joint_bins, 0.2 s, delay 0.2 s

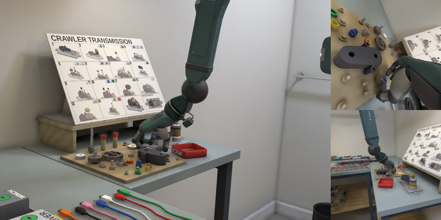R joints 0 69 102 -33 -22, 604 6 12, 11 -22 -97, 95 30 4, 14, tips 17 26 106, 17 68 108, 6 44 74. Torso joints 852. Base. Camera 125 1036 336, 39 -91 -17, -92 -40 5

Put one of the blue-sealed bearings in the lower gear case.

128 128 128 128 128 26 128 132 128 128 124 128 128 128 128 128 128 128 128
